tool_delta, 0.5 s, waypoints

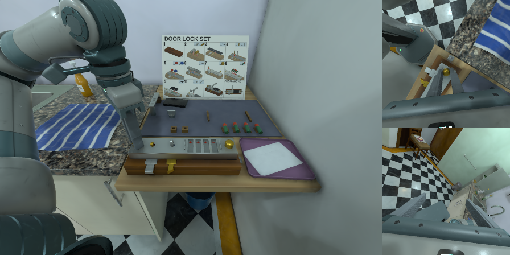R -72 -93 -270, -86 51 -4, -34 -52 78, 128. L -150 274 281, 0 100 0, -63 0 78, 22. Base. Head 22 39. Camera 350, 0 63 78, 100 0 0

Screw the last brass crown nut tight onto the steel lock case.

R500500500500500500500 L500499500500500539489
